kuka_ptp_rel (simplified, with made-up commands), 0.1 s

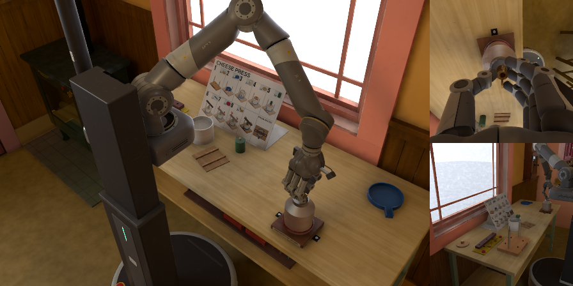R joints 23 52 -47 109 -119 -52 -71, 294 -444 188, -9 1 -100, -97 21 9, 18, tips 0 -20 175, 30 15 177, 0 22 178, -30 16 177. Torso joints 886. Base. Camera -569 -915 1219, 54 55 -64, 68 -73 -5

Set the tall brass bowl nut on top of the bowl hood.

PTP_REL {A1 0.16, A2 0.23, A3 0.17, A4 -0.12, A5 0.12, A6 0.13, A7 -0.14}
GRIP(3.0)
